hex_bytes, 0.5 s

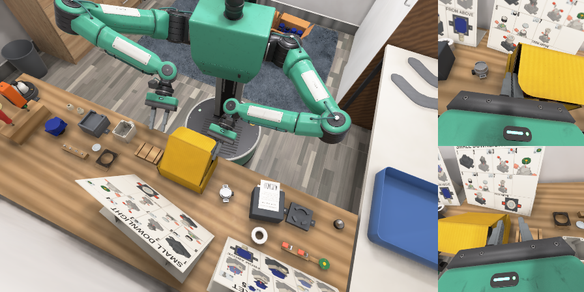R -198 767 484, -18 52 -83, -98 -3 19, 33. L 13 852 407, -38 41 -83, -91 -2 41, 2. Base. Camera 964, 4 88 47, 100 -5 0

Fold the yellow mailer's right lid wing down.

9CA75C829B7666F5577B8800800800800800800FFE800800800
